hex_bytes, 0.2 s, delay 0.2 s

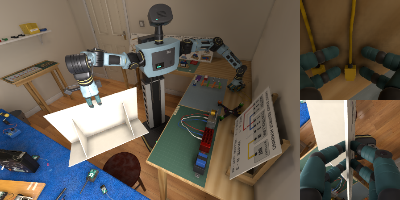R -294 409 516, -8 99 15, -43 -17 89, 0, tips 18 -6 130, 19 6 130, -19 5 130, -19 -7 130. L 723 808 1075, 0 100 0, -99 0 -14, 29, tips 19 23 109, 19 -22 109, -19 -22 109, -19 23 109. Base. Camera 800, -5 62 78, 100 8 0

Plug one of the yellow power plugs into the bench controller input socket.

800800800800800800FFF800800800800800800800800800800800800800800800800800800D278007B77FF8008457FD8008487FC8007BA7FF800800800
